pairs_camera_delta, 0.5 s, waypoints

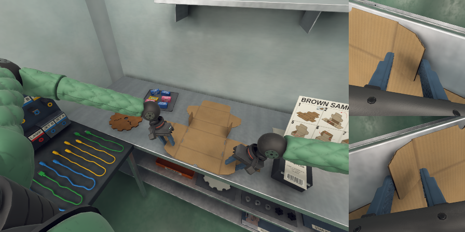R 260 220 653, -36 57 74, -85 -53 0, 40. L -29 138 744, 36 77 52, -85 4 53, 40. Base. Camera 657, 0 -73 -68

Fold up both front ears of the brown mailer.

R: position x=-38 y=-28 z=-3 rotation rx=+3.1 ry=-5.3 rz=+5.7 grip=-1 | L: position x=+39 y=-6 z=-27 rotation rx=-3.4 ry=+5.6 rz=-5.9 grip=-1 | base forward=+0 left=+0 turn_left=+0.0
